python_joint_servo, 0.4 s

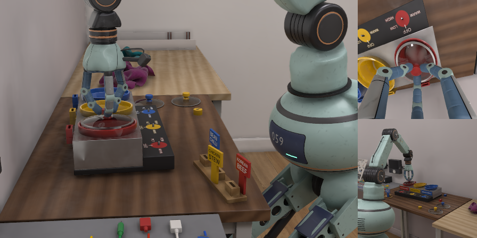R joints 4 26 91 1 52 -27, 515 -35 134, 1 0 -100, 92 39 1, 17, tips 0 -19 146, 13 7 146, -14 8 146. Torso joints 152. Base. Camera 833 955 456, -43 -85 -32, -89 45 0
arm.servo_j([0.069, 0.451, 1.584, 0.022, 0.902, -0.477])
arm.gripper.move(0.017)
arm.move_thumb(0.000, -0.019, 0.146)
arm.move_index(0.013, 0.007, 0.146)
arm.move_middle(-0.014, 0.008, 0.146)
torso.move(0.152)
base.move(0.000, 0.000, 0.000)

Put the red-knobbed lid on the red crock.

arm.servo_j([0.068, 0.465, 1.589, 0.022, 0.884, -0.480])
arm.gripper.move(0.003)
arm.move_thumb(0.000, -0.018, 0.146)
arm.move_index(0.012, 0.007, 0.146)
arm.move_middle(-0.013, 0.008, 0.146)
